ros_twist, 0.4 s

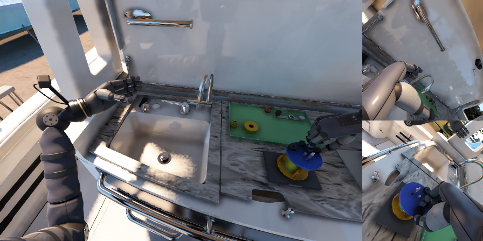R 467 -373 120, 0 0 -100, 5 100 0, 10, tips 15 29 124, 15 64 126, 6 44 74, -10 40 66, -22 39 59. L 520 204 256, 14 -99 7, -99 -13 8, 96, tips 15 12 123, 21 -106 124, 4 -106 125, -13 -107 122, -28 -104 102. Base. Camera 131 10 542, 69 9 -72, 12 -99 0

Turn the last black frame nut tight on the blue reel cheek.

right_twist: {linear: {x: -0.001, y: 0.001, z: -0.001}, angular: {x: 0.01, y: 0.00, z: 0.20}}
right_gripper: {position: 0.000}
right_thumb: {thumb_x: 0.003, thumb_y: 0.028, thumb_z: -0.008}
right_index: {index_x: 0.006, index_y: -0.030, index_z: -0.010}
right_middle: {middle_x: 0.000, middle_y: 0.000, middle_z: -0.008}
right_ring: {ring_x: 0.000, ring_y: 0.000, ring_z: -0.008}
right_little: {little_x: 0.002, little_y: 0.000, little_z: -0.003}
left_twist: {linear: {x: 0.000, y: 0.000, z: 0.000}, angular: {x: 0.00, y: 0.00, z: 0.00}}
left_gripper: {position: 0.096}
left_thumb: {thumb_x: 0.000, thumb_y: 0.000, thumb_z: 0.000}
left_index: {index_x: 0.000, index_y: 0.000, index_z: 0.000}
left_middle: {middle_x: 0.000, middle_y: 0.000, middle_z: 0.000}
left_ring: {ring_x: 0.000, ring_y: 0.000, ring_z: 0.000}
left_little: {little_x: 0.000, little_y: 0.000, little_z: 0.000}
cmd_vel: {linear: {x: 0.000, y: 0.000}, angular: {z: 0.000}}
